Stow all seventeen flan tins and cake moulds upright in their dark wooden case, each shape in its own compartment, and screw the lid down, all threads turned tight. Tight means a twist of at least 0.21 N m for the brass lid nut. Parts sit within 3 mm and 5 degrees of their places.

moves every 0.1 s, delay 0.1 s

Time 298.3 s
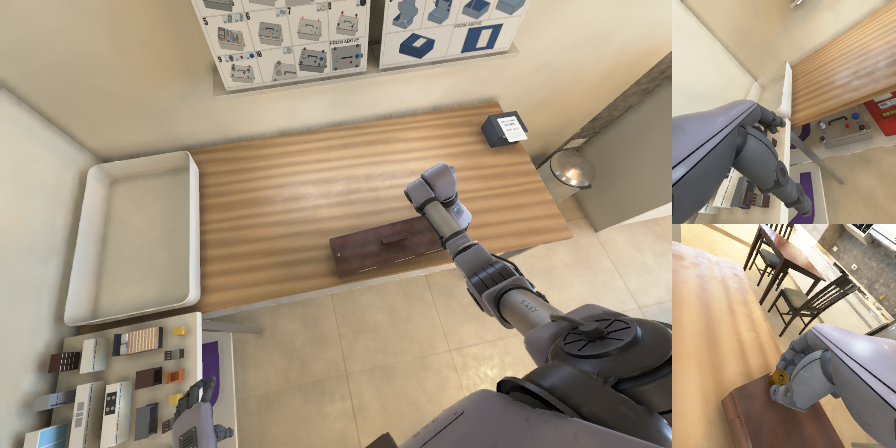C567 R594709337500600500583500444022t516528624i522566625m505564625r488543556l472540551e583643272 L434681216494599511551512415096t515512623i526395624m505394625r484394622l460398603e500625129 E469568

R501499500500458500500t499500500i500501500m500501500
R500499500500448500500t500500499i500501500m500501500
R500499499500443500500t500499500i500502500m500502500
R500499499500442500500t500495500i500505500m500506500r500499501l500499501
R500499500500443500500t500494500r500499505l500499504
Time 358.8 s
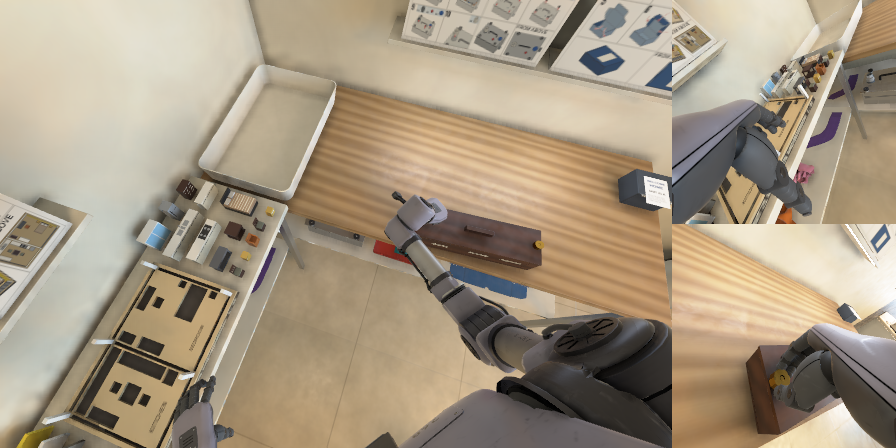C568 R574708338500600500585500553017t511531623i522563625m505562624r488543556l472540551e580648248 L436680211493599511551512415096t515512623i526395624m505394625r484394622l460398603e502624124 E469568

R500500500500498500500
hold
hold
hold
hold
R499500501500503500500
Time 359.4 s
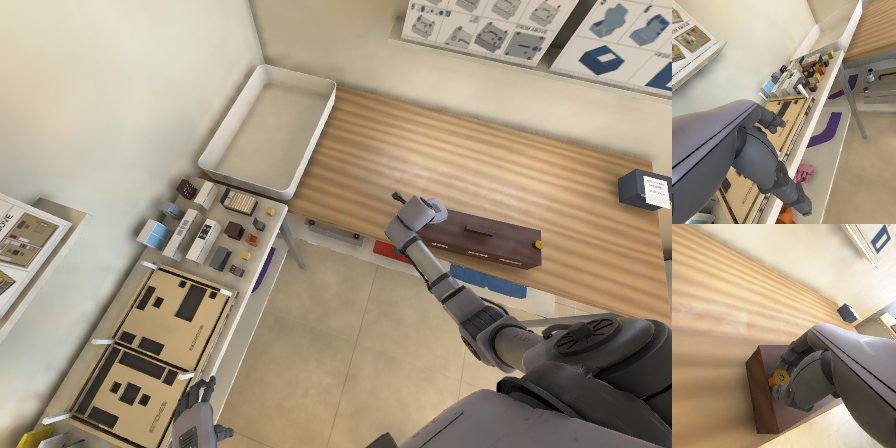C568 R574708338500600500583500555017t513531624i522563625m505562624r488543556l472540551e580648247 L436680210494599511551512415096t515512623i526395624m505394625r484394622l460398603e502623124 E469568

R499500501500505500500
R499500501500506500500
R499500501500505500500
R499500501500504500500
Rt515540480i498478491
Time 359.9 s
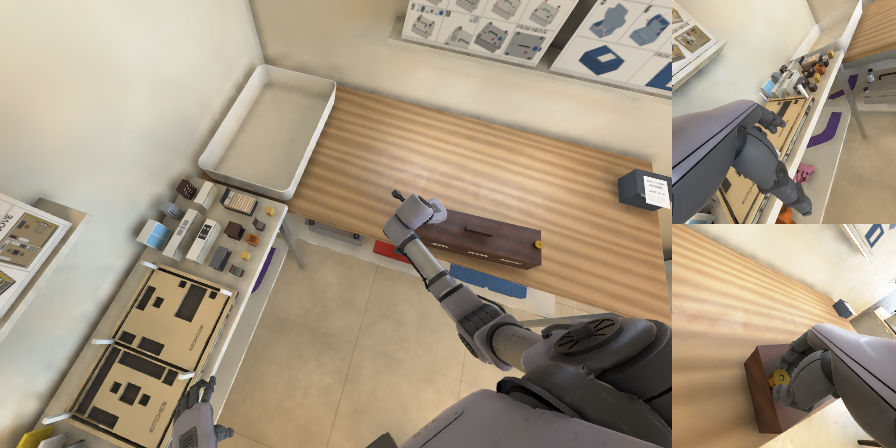C568 R574708338500600500587500550017t512531624i522563625m505562624r488543556l472540551e579648249 L436680210494599511551512415096t515512623i526395624m505394625r484394622l460398603e502623124 E469568

hold
hold
Rt508522493i499488497m500491497
Rt499500500i500499500m500499500
Ri500501500m500501500
R499500501t501500500
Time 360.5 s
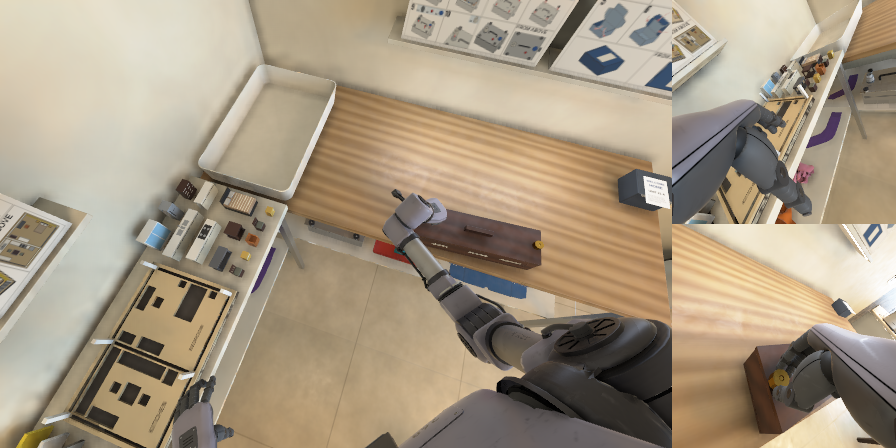C568 R574708339500600500587500549021t510528624i522564626m505563625r488543556l472540551e578648249 L436680211494599511551512415096t515512623i526395624m505394625r484394622l460398603e502623124 E469568

Rt502500499i500501499m500501499
Ri500501500
Rt502496500i500505500m500504500
Rt503492500i501508500m500509500r500498505l500499504
Rt503489501i501510500m500513501r500499505
